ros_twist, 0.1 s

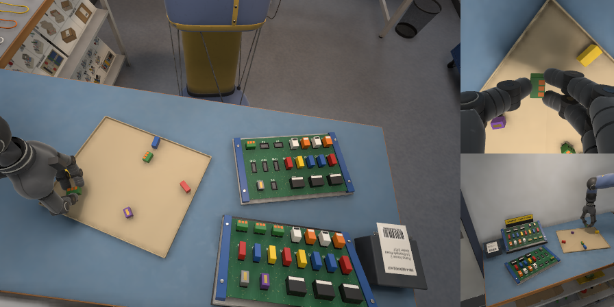R 784 -421 79, 1 0 -100, -99 -15 -1, 12, tips 0 -17 175, 15 17 178, -15 17 177. Camera 986 -112 657, -42 13 -90, 12 99 9

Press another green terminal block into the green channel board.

twist: {linear: {x: -0.051, y: 0.210, z: 0.081}, angular: {x: 0.00, y: -0.01, z: -0.16}}
gripper: {position: 0.000}
thumb: {thumb_x: 0.000, thumb_y: 0.000, thumb_z: 0.000}
index: {index_x: 0.000, index_y: 0.000, index_z: 0.000}
middle: {middle_x: 0.000, middle_y: 0.000, middle_z: 0.000}
